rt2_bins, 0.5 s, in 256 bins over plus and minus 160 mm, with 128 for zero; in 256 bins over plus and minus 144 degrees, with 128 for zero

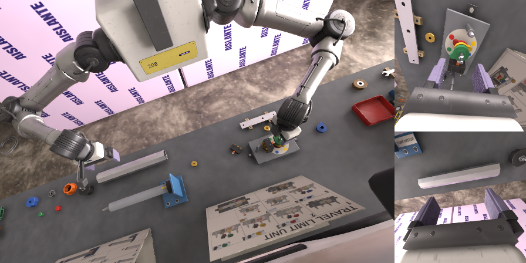R 316 -371 223, 0 0 -100, 0 -100 0, 94. L 418 312 125, 0 0 -100, 99 10 0, 57. Base. Camera 659 24 851, -46 -3 -89, 28 94 -18

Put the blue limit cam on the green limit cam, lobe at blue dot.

0 128 128 128 128 128 128 0 126 214 102 128 128 140 100 128 128 128
